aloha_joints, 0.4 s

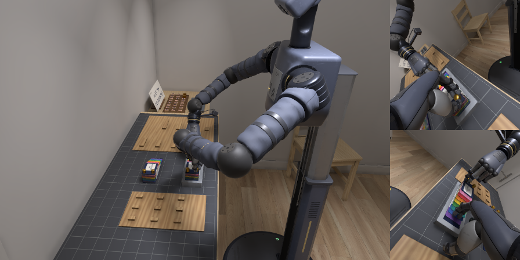R joints 46 48 -76 100 86 -46 -49, 425 -122 53, 1 2 -100, 4 100 2, 68, tips 15 5 124, 24 87 125, 7 88 125, -10 41 66, -22 39 59. L joints 62 40 -90 99 -81 54 118, 413 74 94, 0 0 -100, 32 95 0, 9, tips 15 -35 124, 24 -58 125, 7 -59 125, -10 -40 64, -21 -39 58. Torso joints 875. Base. Camera 390 1066 802, 3 -88 -47, -100 -3 0
[1.084, 0.702, -1.567, 1.728, -1.419, 0.940, 2.063, 0.09, 0.015, -0.035, 0.124, 0.024, -0.058, 0.125, 0.007, -0.059, 0.125, -0.010, -0.040, 0.064, -0.021, -0.039, 0.058, 0.797, 0.838, -1.334, 1.751, 1.498, -0.810, -0.856, 0.70, 0.015, 0.005, 0.124, 0.024, 0.087, 0.125, 0.007, 0.088, 0.125, -0.010, 0.041, 0.066, -0.022, 0.039, 0.059, 0.875, 0.000, 0.000, 0.000]

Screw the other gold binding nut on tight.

[1.148, 0.485, -1.588, 1.473, -1.272, 1.380, 1.418, 0.00, 0.016, -0.042, 0.122, 0.023, -0.053, 0.124, 0.006, -0.057, 0.124, -0.010, -0.040, 0.059, -0.020, -0.039, 0.055, 0.798, 0.831, -1.343, 1.741, 1.488, -0.819, -0.847, 0.72, 0.015, 0.005, 0.124, 0.024, 0.088, 0.125, 0.007, 0.090, 0.126, -0.010, 0.041, 0.066, -0.021, 0.040, 0.059, 0.874, 0.000, 0.000, 0.000]
